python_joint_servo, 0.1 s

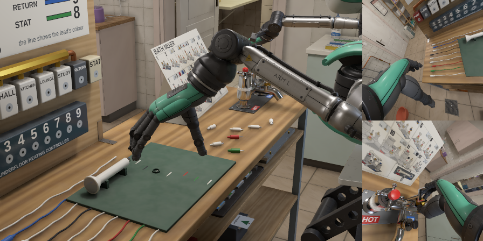R joints 108 79 -106 85 58 -56 33, 554 -571 161, 1 -26 -97, 93 -34 10, 21, tips 12 30 124, 25 65 125, 4 67 127, -10 42 57, -22 41 52. L joints 101 122 -70 130 82 -81 37, 312 494 273, 1 0 -100, -88 -47 -1, 96, tips 15 12 123, 21 -106 124, 4 -106 125, -13 -107 122, -28 -104 102. Torso joints 276. Base. Camera -101 1195 648, 45 -81 -36, -88 -48 0
right.servo_j([1.890, 1.377, -1.846, 1.485, 1.020, -0.977, 0.583])
right.gripper.move(0.021)
right.move_thumb(0.012, 0.030, 0.124)
right.move_index(0.025, 0.065, 0.125)
right.move_middle(0.004, 0.067, 0.127)
right.move_ring(-0.010, 0.042, 0.057)
right.move_little(-0.022, 0.041, 0.052)
left.servo_j([1.757, 2.121, -1.214, 2.267, 1.430, -1.408, 0.638])
left.gripper.move(0.096)
left.move_thumb(0.015, 0.012, 0.123)
left.move_index(0.021, -0.106, 0.124)
left.move_middle(0.004, -0.106, 0.125)
left.move_ring(-0.013, -0.107, 0.122)
left.move_little(-0.028, -0.104, 0.102)
torso.move(0.276)
base.move(0.000, 0.000, 0.000)

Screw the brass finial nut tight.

right.servo_j([1.865, 1.436, -1.809, 1.429, 1.340, -0.798, 0.036])
right.gripper.move(0.024)
right.move_thumb(0.012, 0.029, 0.123)
right.move_index(0.025, 0.068, 0.125)
right.move_middle(0.004, 0.069, 0.125)
right.move_little(-0.021, 0.041, 0.051)
left.servo_j([1.756, 2.119, -1.214, 2.266, 1.429, -1.408, 0.639])
